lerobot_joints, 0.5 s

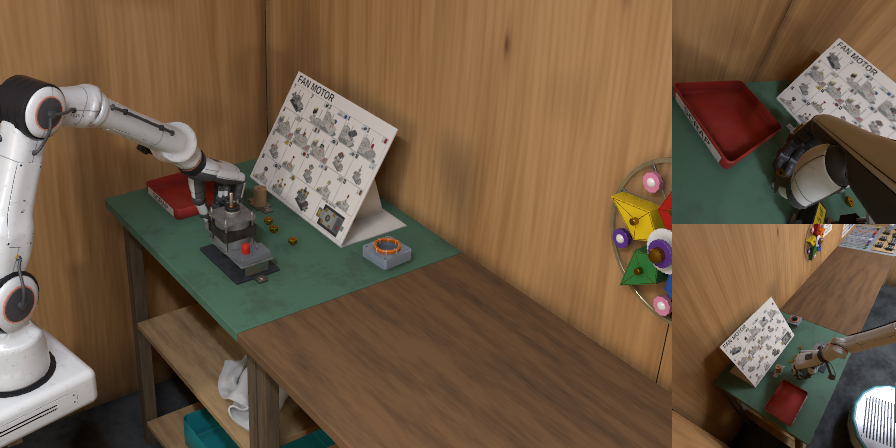R joints -12 16 110 -8 18 1, 678 149 26, 3 1 -100, 98 17 4, 8, tips 21 51 176, 34 81 178, 9 80 177, -15 61 79, -31 59 72. Torso joints 366. Camera -601 -1577 1217, 61 62 -49, 72 -69 2
{"j1.pos": -11.9, "j2.pos": 15.6, "j3.pos": 109.6, "j4.pos": -8.4, "j5.pos": 18.3, "j6.pos": 0.6, "grip.pos": 6, "thumb_x.pos": 21.4, "thumb_y.pos": 51.0, "thumb_z.pos": 176.3, "index_x.pos": 34.3, "index_y.pos": 80.6, "index_z.pos": 177.8, "middle_x.pos": 8.6, "middle_y.pos": 80.0, "middle_z.pos": 177.4, "ring_x.pos": -14.7, "ring_y.pos": 61.2, "ring_z.pos": 79.2, "little_x.pos": -31.1, "little_y.pos": 59.2, "little_z.pos": 71.9, "t1.pos": 366.4}

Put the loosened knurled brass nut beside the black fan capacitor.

{"j1.pos": -11.9, "j2.pos": 15.9, "j3.pos": 109.8, "j4.pos": -8.3, "j5.pos": 17.5, "j6.pos": 0.9, "grip.pos": 0, "thumb_x.pos": 21.4, "thumb_y.pos": 53.4, "thumb_z.pos": 175.8, "index_x.pos": 33.8, "index_y.pos": 79.6, "index_z.pos": 177.3, "middle_x.pos": 8.6, "middle_y.pos": 79.0, "middle_z.pos": 176.9, "ring_x.pos": -15.1, "ring_y.pos": 61.7, "ring_z.pos": 78.7, "little_x.pos": -30.3, "little_y.pos": 59.2, "little_z.pos": 71.9, "t1.pos": 366.4}
